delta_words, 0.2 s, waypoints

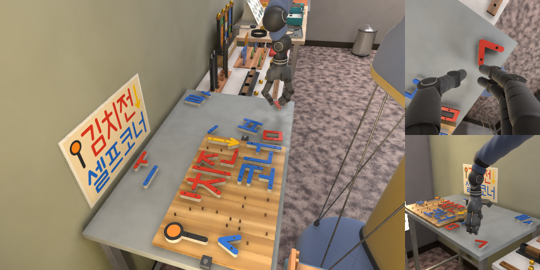R 309 656 1062, 5 100 -1, 99 -5 13, 24, tips 0 -24 176, 15 23 178, -15 22 178. Base. Camera 724, -3 62 78, 100 5 0

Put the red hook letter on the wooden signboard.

R right 20 down 12 away 28 tipaway 1 ccw 2 close 1t500500500i500499500m500499500 B500500500
